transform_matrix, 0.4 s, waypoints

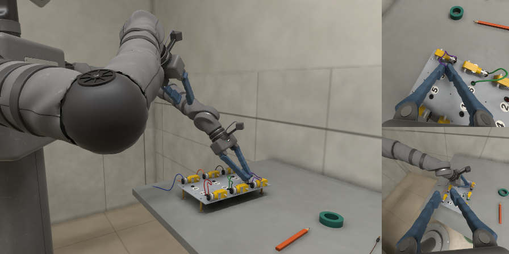R 471 59 353, 39 68 -61, 87 -50 0, 26. L 695 145 72, 53 -33 -78, -68 -71 -16, 1. Camera 441 -742 402, 6 98 -17, 100 -7 0
right matrix: 0.305 0.868 0.392 0.471 0.533 -0.497 0.685 0.059 0.789 0.000 -0.614 0.353; gripper: 0.026
left matrix: 0.500 -0.681 0.535 0.695 -0.617 -0.714 -0.332 0.145 0.607 -0.164 -0.777 0.072; gripper: 0.001

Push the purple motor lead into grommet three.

left matrix: 0.500 -0.683 0.533 0.696 -0.612 -0.714 -0.341 0.145 0.613 -0.155 -0.775 0.066; gripper: 0.000
